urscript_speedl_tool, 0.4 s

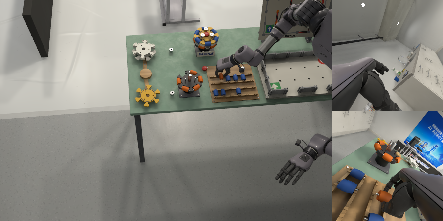R 345 1700 1258, 1 100 0, -100 1 10, 11, tips 14 27 124, 22 63 125, 5 44 68, -11 40 59, -27 38 55. L 529 1461 535, -44 65 -62, 64 71 29, 96, tips 15 12 123, 26 -105 124, 5 -106 125, -16 -106 122, -40 -102 103. Base. Camera 2556, 1 86 51, 100 -1 0

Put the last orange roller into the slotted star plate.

speedl(in_tool([0.017, 0.110, -0.123, 0.23, -0.02, 0.56]), a=5) # right
rq_move(255) # right
set_thumb([0.001, 0.003, 0.000]) # right
set_index([0.000, 0.000, 0.000]) # right
set_middle([0.000, 0.000, -0.009]) # right
set_ring([0.000, 0.003, -0.006]) # right
set_little([0.000, 0.003, -0.006]) # right
speedl(in_tool([0.000, 0.000, 0.000, 0.00, 0.00, 0.00]), a=5) # left
rq_move(0) # left
set_thumb([0.000, 0.000, 0.000]) # left
set_index([0.000, 0.000, 0.000]) # left
set_middle([0.000, 0.000, 0.000]) # left
set_ring([0.000, 0.000, 0.000]) # left
set_little([0.000, 0.000, 0.000]) # left
set_base([0.000, 0.000, 0.000])
